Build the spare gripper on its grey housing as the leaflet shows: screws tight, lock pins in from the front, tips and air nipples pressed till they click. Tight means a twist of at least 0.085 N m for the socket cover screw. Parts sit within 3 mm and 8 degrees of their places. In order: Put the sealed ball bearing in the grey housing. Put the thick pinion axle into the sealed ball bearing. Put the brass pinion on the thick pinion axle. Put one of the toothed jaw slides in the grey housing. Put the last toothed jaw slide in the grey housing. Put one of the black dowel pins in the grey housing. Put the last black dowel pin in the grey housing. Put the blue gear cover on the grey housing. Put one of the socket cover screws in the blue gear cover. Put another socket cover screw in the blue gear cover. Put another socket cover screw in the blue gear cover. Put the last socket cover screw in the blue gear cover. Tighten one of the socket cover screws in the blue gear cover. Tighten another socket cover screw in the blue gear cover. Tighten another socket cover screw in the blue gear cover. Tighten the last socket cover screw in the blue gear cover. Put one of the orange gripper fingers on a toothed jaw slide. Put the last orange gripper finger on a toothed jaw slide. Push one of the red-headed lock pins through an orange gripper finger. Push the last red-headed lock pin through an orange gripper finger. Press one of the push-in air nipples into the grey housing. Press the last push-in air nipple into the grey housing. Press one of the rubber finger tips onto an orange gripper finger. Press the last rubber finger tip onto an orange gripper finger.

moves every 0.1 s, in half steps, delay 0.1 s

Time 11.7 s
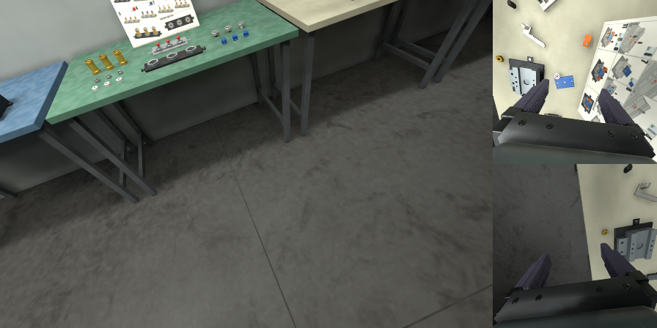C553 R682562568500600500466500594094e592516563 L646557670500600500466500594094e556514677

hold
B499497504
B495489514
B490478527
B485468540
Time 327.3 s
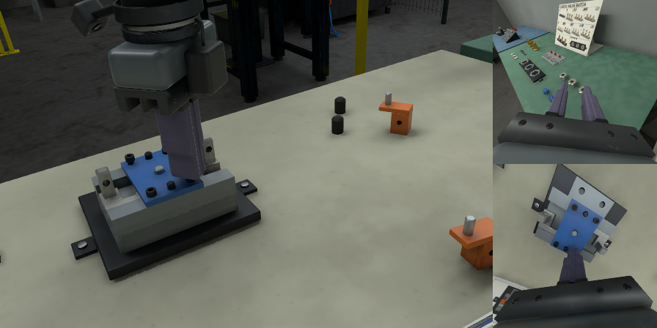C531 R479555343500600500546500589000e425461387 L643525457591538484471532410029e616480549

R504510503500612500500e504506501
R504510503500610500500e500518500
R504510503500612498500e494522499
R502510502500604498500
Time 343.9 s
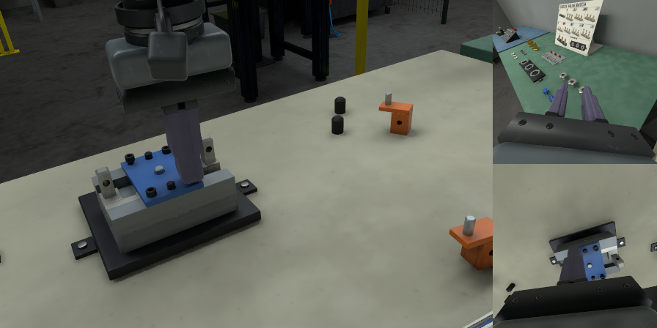C531 R479555343500600499404500472000e425461386 L643525457591538484471532410029e616480549

R501510506500608500500e498508500
R501510506500606500500e500502500
R501510504500606500500e502504500
R501510504500606500500e502506500
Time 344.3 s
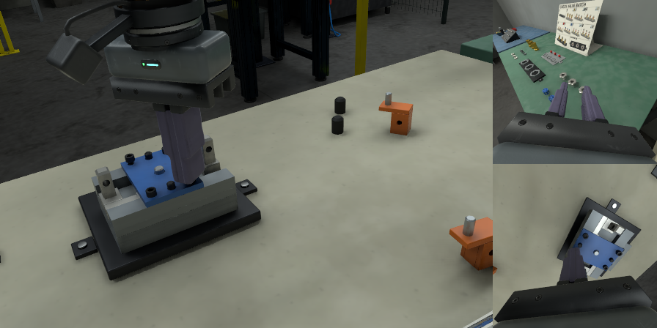C531 R479555343500600499413500549000e425461386 L643525457591538484471531410029e616481549

R501510504502606498500e500506500
R501510504502606498500e500504500
R501510504500606500500e500506500
R501510504500608500500e500502500
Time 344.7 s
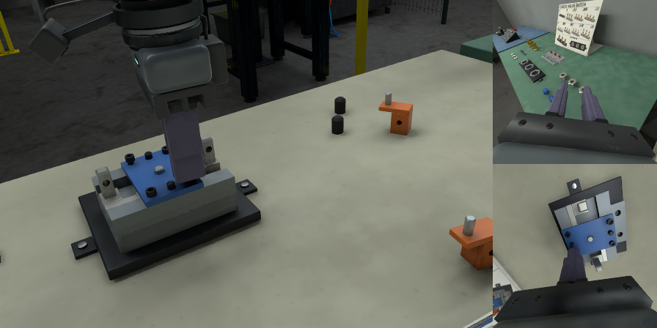C531 R479555343500600500473500596000e425461387 L643525457591538484471532410029e616481549

R501510504500600500500e500508500
R503516505500562500500e502510498
R503524507502524500500
R503530507
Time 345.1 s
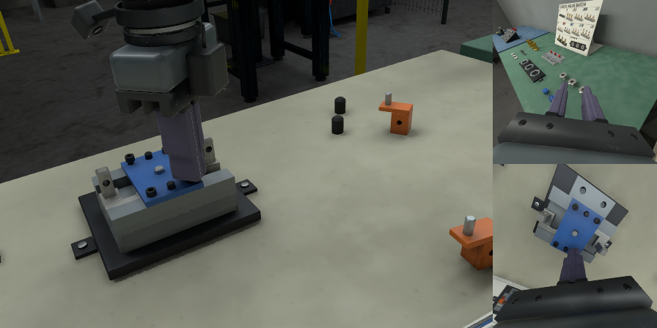C531 R479555343500600499538501593000e425462386 L642525457591538484471532410029e616481549

R503534509500508500500
R503536509500546500500
R503536509500588498500e498520500
R503536509500608498500e498522500
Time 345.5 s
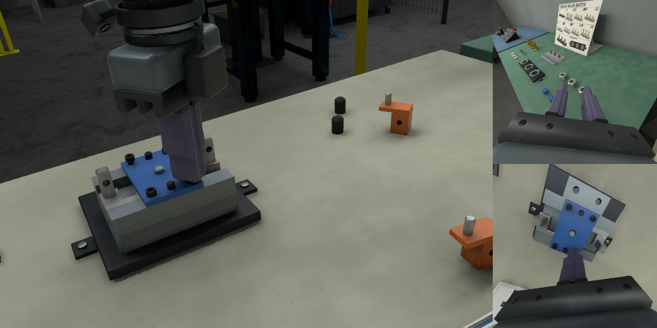C531 R479555343499600500552501585000e425463386 L642525456591538484471531410029e616480549

R503536509500612500500e504518499
R503536509500612500500e504518499
R503536507500604500500
R503536507500566498500
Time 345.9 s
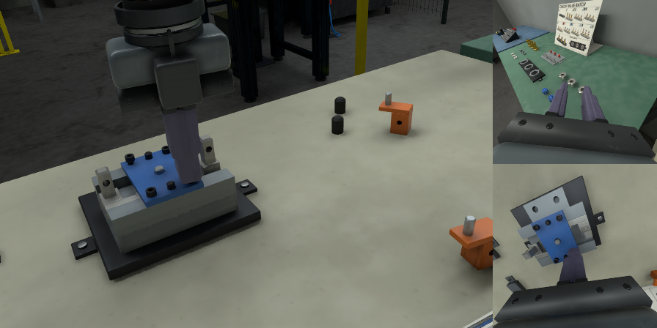C531 R479555343499600500598501521000e425463386 L642525457591538484471531410029e616481549

hold
R501536504500506500500
hold
hold
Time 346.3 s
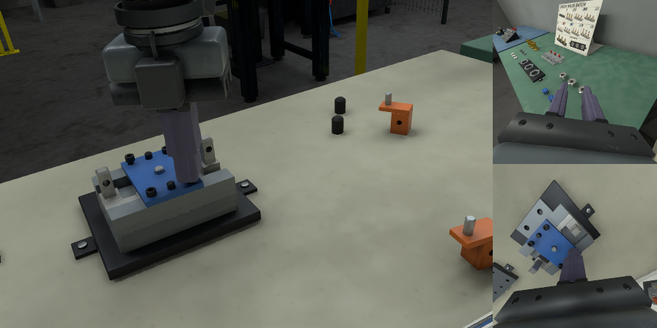C531 R479555343500600500600500493000e425464386 L642525457591538484471531410029e616480549

R502524502
R502512500
R502504500
R502496498500494498500
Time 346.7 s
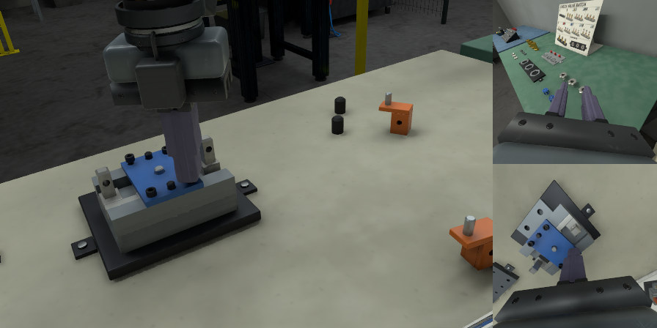C531 R479555343499600500600501493000e425464386 L643525457591538484471532410029e616480549

R502496498500456498500e502478500
R500498498498414500500e506464501
R500498500498396500500
R500500500500392500500
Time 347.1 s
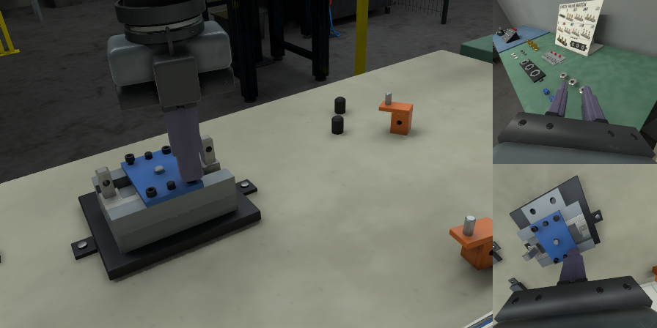C531 R479555343500600500593500536000e426460386 L643525457591538484471532410029e616481549

R500502500500392500500
R500502500500400500500
R500508502500438500500
R500514502500478500500
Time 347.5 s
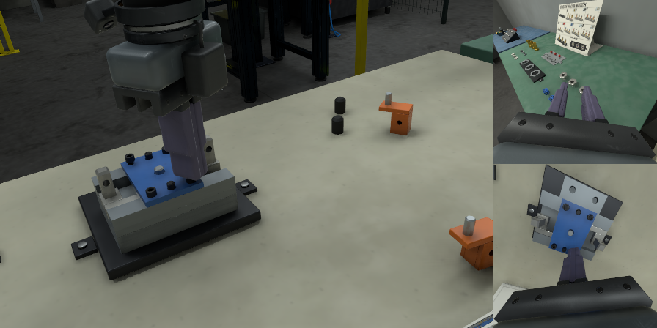C531 R479555343500600500544500590000e427457387 L643525457591538484471532410029e616481549

R500518502
R499524504
R499530506
R499534506500508500500
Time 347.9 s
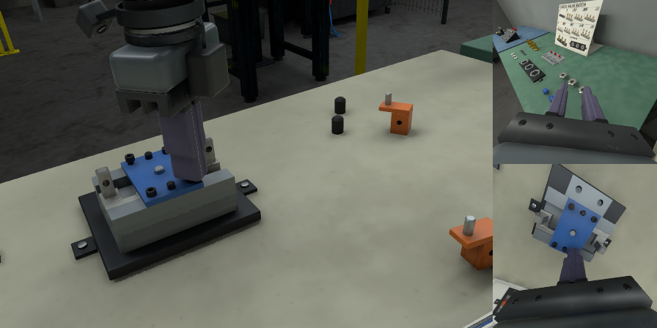C531 R479555343500600500540500592000e427457387 L643525457591538484471531410029e616480549

R499536506500546500500
R499536506500588500500e500530500
R499536508500608500500e498530500
R501536508500610500500e497534495
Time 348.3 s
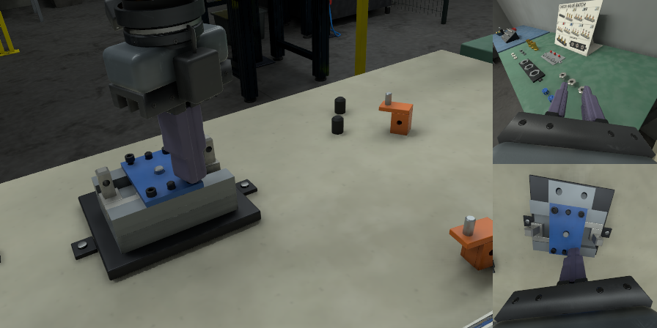C531 R479555343500600500575500567000e426458387 L642525456591538484471531410029e616480549

R501536508500612500500e498538502
R503534509500606498500e496534497
R503524507500566498500e498522500 Le500500500
R504512503500524500500
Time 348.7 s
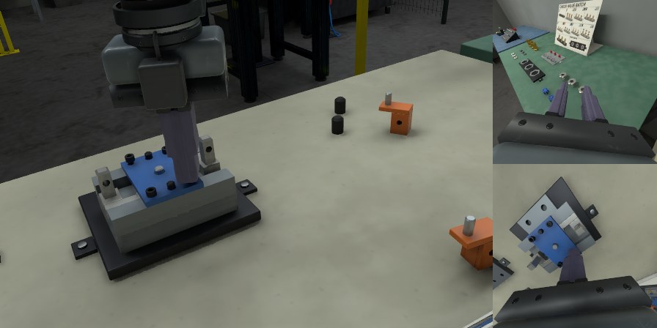C531 R479555343500600500600500497000e425462386 L642525457591538484471532410029e616480549

R504498501500506500500
R504486501500500498500
R502472498500486498500
R498464498498472500500e496468501
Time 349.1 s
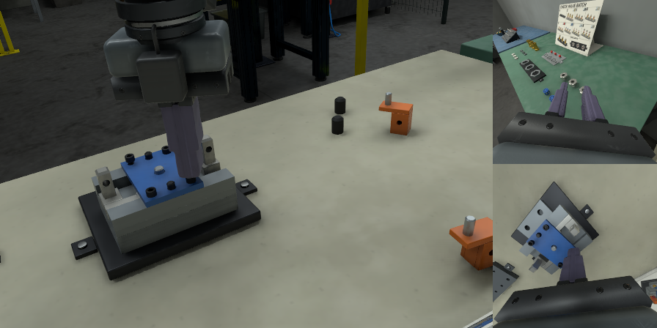C531 R480553343500600500600500495000e425462386 L643525457591538484471532410029e616481550

R498466500500466500500e502462502
R500470500500466500500e504468503
R500482500500478500500e502482502
R500492500500490500500
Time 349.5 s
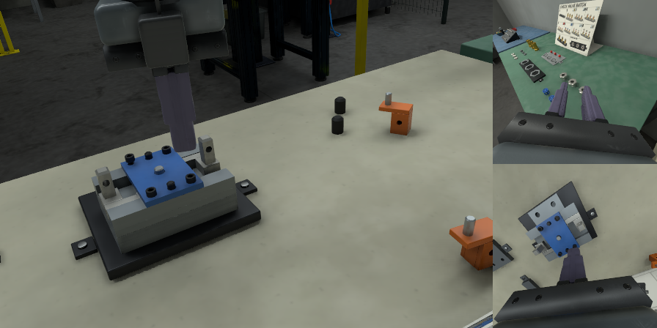C531 R479546343500600500598500519000e425455387 L643525457591538484471532410029e616481549

hold
hold
R500500502500486500500
R498498502500466500500
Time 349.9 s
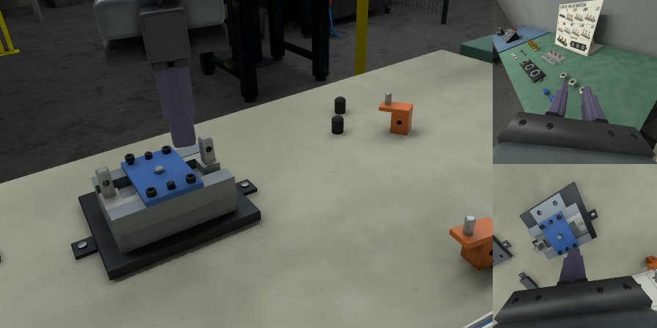C531 R479546343500600500597500523000e425454387 L643525457591538484471532410029e616481549

R493496503500442500500
R491498505500422500500
R491500505500408500500e495478503
R491500505500400500500e499474504
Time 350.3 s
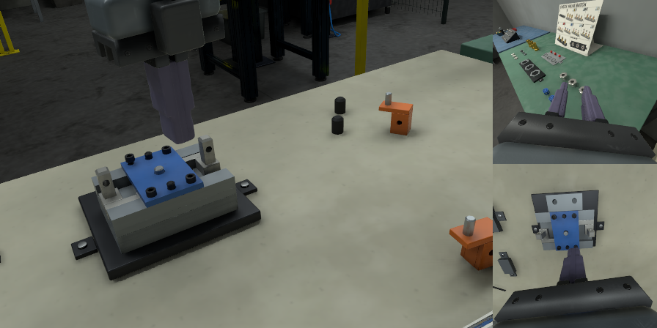C531 R478545344500600500575500566000e423452387 L643525457591538484471532410029e616481549

R491500507500396500500e499476504
R491502507500396500500e491488503
R489500506500396500500e488494502
R489502506500394500500e486506500
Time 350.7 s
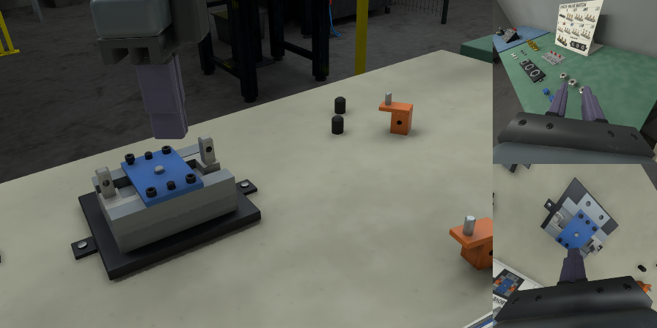C531 R476545345500600500507500600000e423447388 L643525457591538484471532410029e616481549

R489502506500394500500
R489502506500396500500e486498502
R489502506500396500500e488496502
R489504506500396500500e484502501
